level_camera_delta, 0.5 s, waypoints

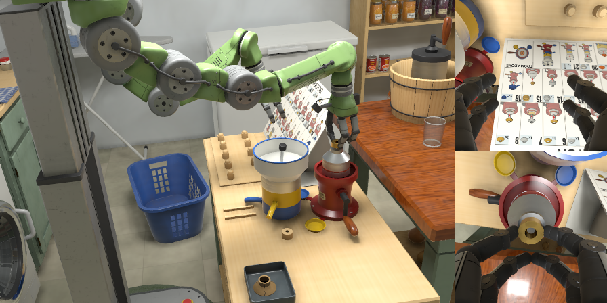R 297 619 1229, 6 100 2, -30 0 95, 26, tips 19 -21 147, 18 21 146, -18 7 142, -18 -7 142. L 112 598 1433, 34 94 4, -13 0 99, 88, tips 19 52 147, 18 -52 147, -18 -52 147, -18 52 147. Base. Camera 856, -3 46 89, 100 7 0

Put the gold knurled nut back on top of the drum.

R494501482500633500485t500511496i499485495m500498499r500503499 L500500500500500500501t500500500i500500500m500499500r500501500 B500500500
